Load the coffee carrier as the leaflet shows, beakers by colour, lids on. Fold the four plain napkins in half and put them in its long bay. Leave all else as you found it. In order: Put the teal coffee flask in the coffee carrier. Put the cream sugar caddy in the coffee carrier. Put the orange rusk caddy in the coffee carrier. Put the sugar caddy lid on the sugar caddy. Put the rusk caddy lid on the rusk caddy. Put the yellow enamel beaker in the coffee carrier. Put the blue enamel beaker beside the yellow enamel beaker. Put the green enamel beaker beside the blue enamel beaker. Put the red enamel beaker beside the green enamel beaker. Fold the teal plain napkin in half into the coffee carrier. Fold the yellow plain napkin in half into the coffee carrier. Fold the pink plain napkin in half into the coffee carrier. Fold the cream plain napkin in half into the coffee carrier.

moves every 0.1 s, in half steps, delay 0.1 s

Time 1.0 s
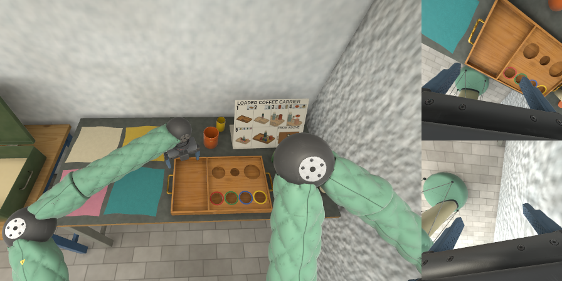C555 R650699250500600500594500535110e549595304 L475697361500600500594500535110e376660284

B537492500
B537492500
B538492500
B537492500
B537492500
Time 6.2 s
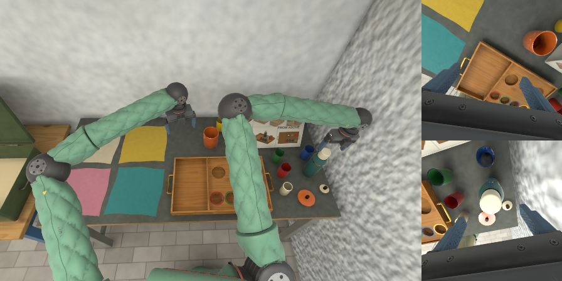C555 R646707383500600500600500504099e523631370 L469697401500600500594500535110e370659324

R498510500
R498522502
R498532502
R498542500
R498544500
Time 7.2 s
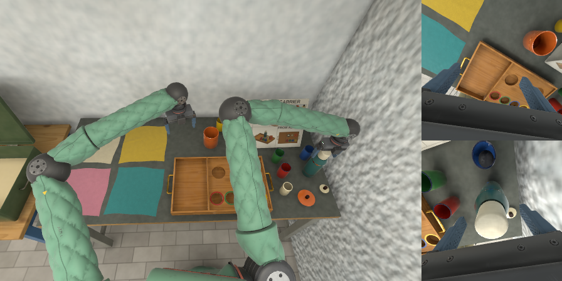C555 R646727384500600500600500504099e525640374 L469697401500600500594500535110e370659324

R498532498
R498524496
R500512496
R500504496
hold
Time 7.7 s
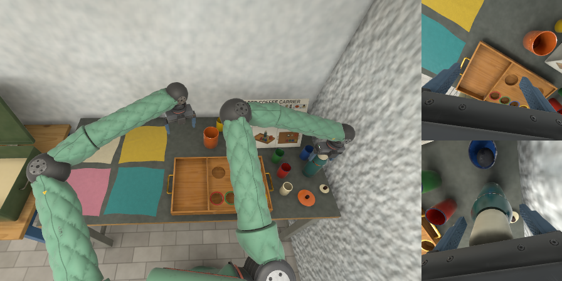C555 R646733385500600500600500504099e526643376 L469697401500600500594500535110e370659324

hold
hold
R500496498500500500460
R500496498500500500460
R500496498500500498460
R498496498500500498460
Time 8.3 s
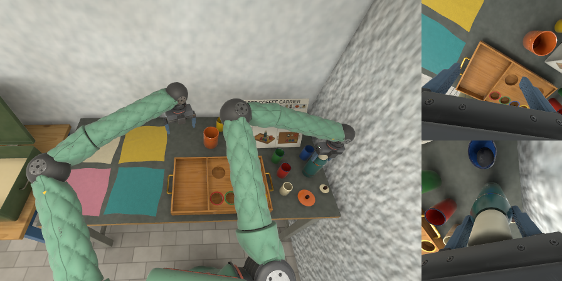C555 R646733385500600500600500504071e526643376 L469697401500600500594500535110e370659324

R498496496500500500490
R500496496500500500490
R500496496500500500490
hold
hold
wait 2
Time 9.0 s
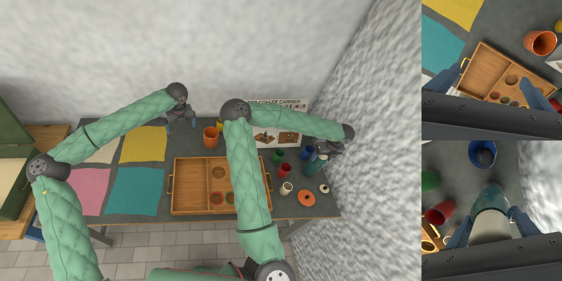C555 R646733385500600500600500504072e526643376 L469697401500600500594500535110e370659324

Re502494498
Re511466487
Re520448480
Re525440475
Re529438473
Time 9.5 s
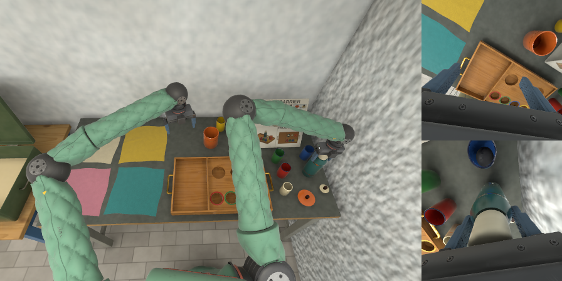C555 R646733384501600499600499504072e529632371 L469697401500600500594500535110e370659324

Re531442473
Re533444470
Re535446470
Re537450470
Re539452472
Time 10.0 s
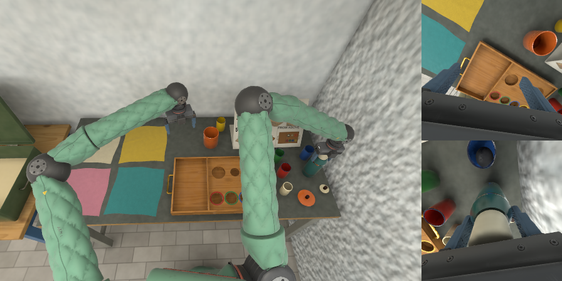C555 R646733384501600499600499504072e538616362 L469697401500600500594500535110e371659324

Re541456469
Re543458469
Re545462469
Re545464471
Re545468473
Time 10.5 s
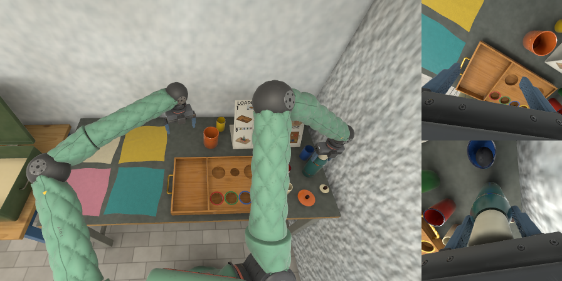C555 R646733384501600499600499504072e549603352 L469697401500600500594500535110e370659324

Re545470473
Re545474473
Re547478473
R498490498
R498482498
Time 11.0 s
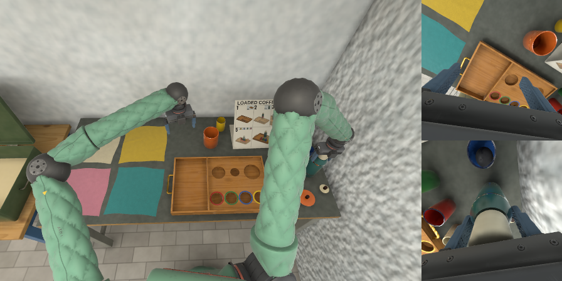C555 R646733384501600499600499504072e559595344 L470697401500600500594500535110e370660324

R496466498
R498450498
R498430496
R498418496
R500412498
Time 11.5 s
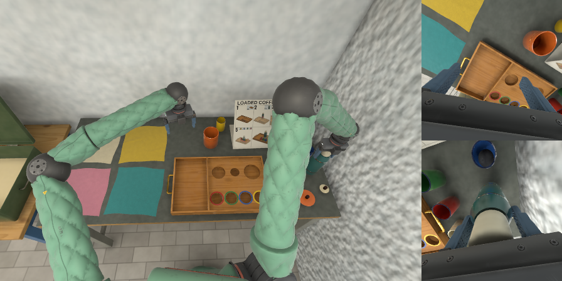C555 R646721384500600499600500504072e553591340 L469697401500600500594500535110e370659324

R500412498502500498500e471490489
R494416499e470490487
R484426498e468492487
R470436497
R455450495
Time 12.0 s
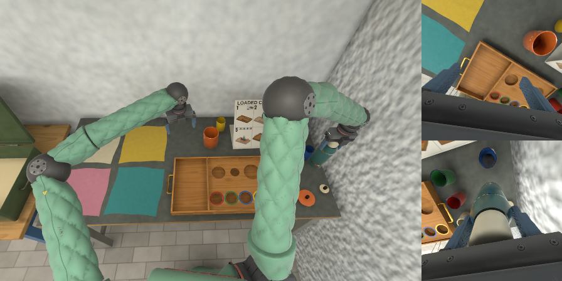C555 R643703384500600500600500504072e544586333 L470697401500600500594500535110e370659324

R435468493e443500494
R421482492e437502491
R413490493e431504491
R407494492e425508490
R407494492e425510490
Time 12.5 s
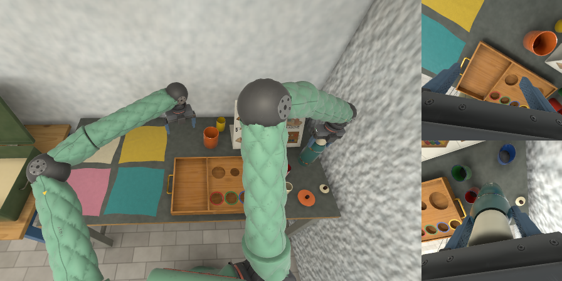C555 R623700383501600500600499504072e526583327 L469697401500600500594500535110e370659324

R407494492e426512488
R407494494e424512486
R405494492e424516484
R407494492e426518482
R407494492e435512475
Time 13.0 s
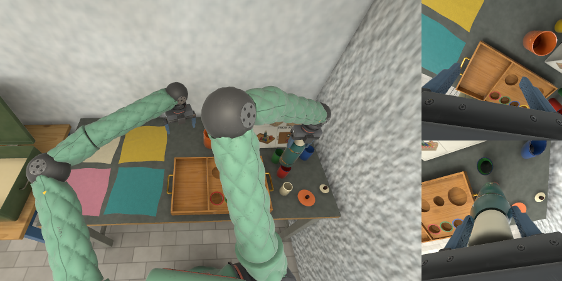C555 R599700382501600500600499504072e507584319 L469697401500600500594500535110e371659324

R407494492e467488455
R409494494e502468439
R409494492e521460433
R407494492e518468440
R405494492e515474448
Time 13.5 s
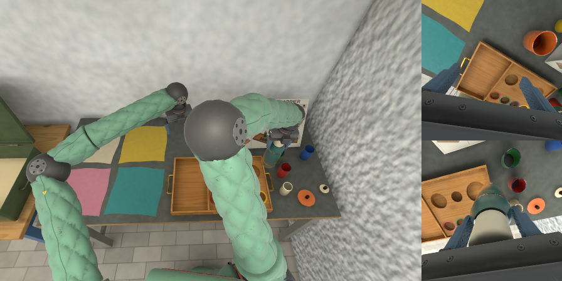C555 R575701381501600500600499504072e505576301 L470697401500600500594500535110e371659325

R403494492e511482457
R403492494e514484462
R407494494e507490471
R425494494e497498486
R457494495e490504503
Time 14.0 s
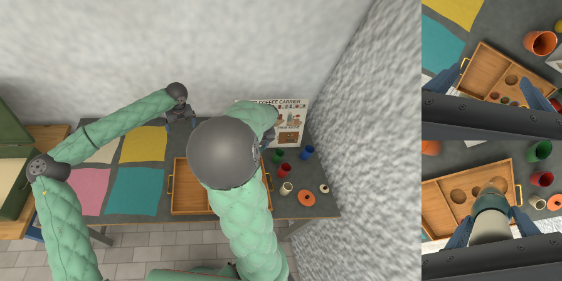C555 R552702380501600500600499504072e506571287 L469697401500600500594500535110e371659325

Re494508515
hold
hold
hold
hold
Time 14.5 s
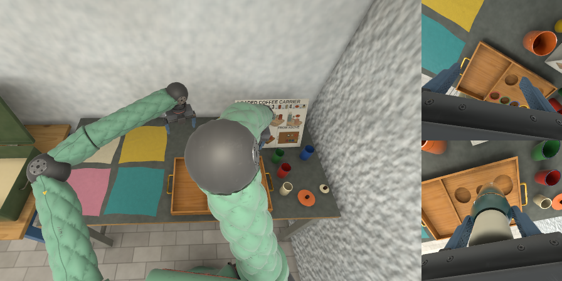C555 R550702380501600500600499504072e506571287 L470697401500600500594500535110e371659325

B500505500
B500516500
B500529500
B500541500
B500551500
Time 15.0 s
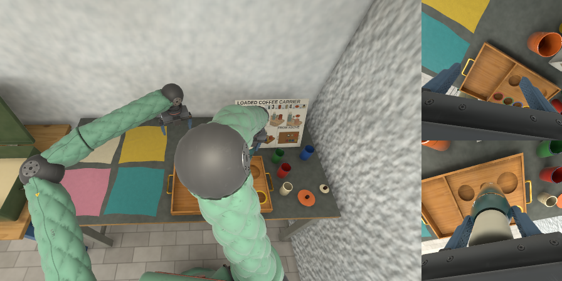C555 R541702377500600500600500504072e495571282 L460697398500600500594501535110e360659320

B500557500
B500558500
B500554500
B500545500
B500534500
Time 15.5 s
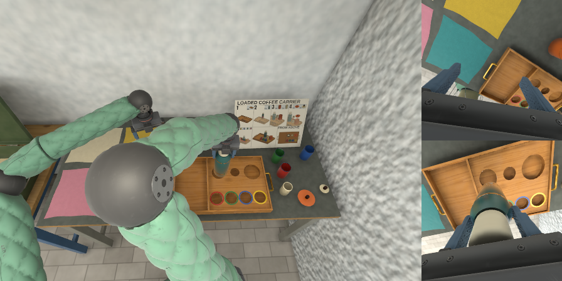C555 R514702367501600500600499504072e470571274 L433697388500600500594500534110e336659312

B500520500
hold
hold
hold
hold
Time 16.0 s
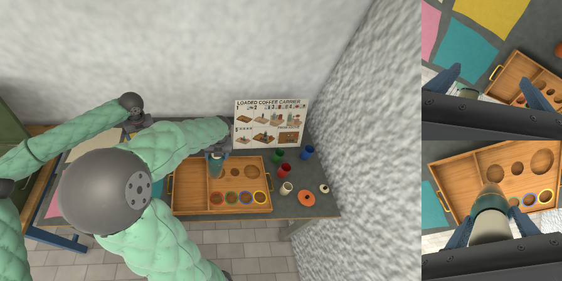C555 R511702365500600500600500504072e466571272 L430697387500600500594500534110e331659310

hold
R496494498
R503502506
R510512517e492520555
R515520527e489526566
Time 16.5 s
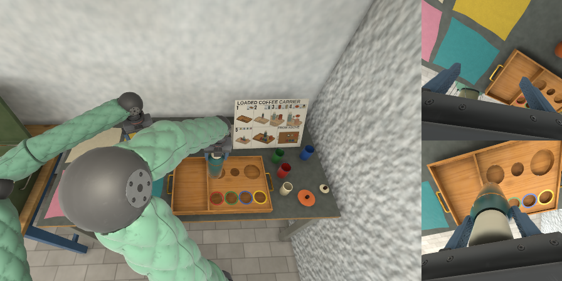C555 R511704367500600500600500504072e466572276 L429697386500600500594500534110e331659310

R518526532e484532574
R518530534e480540579
R517530530e473546581
R513532525e480542575
R510532517e483540566
